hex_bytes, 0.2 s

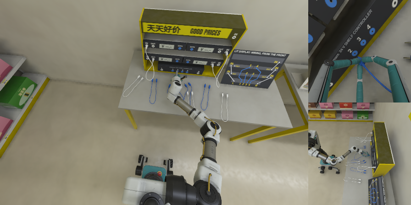R 208 910 751, 19 51 84, 8 84 -53, 6, tips 0 -4 198, 9 7 198, -10 7 198. Base. Camera 960, 0 89 45, 100 0 0

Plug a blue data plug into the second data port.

8087F381180D7EC809F0C800800800800800800800800800800800800
